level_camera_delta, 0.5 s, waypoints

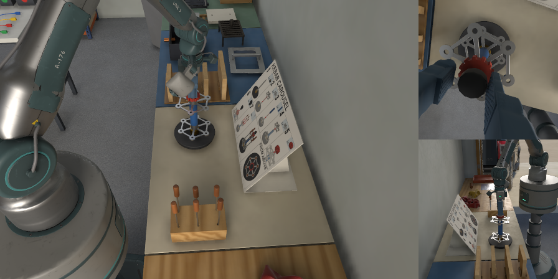R -54 705 827, -2 100 2, 5 2 -100, 43. Base. Camera 944, 0 75 66, 100 -1 0

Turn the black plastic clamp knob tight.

R503500503500479499500 B500500500
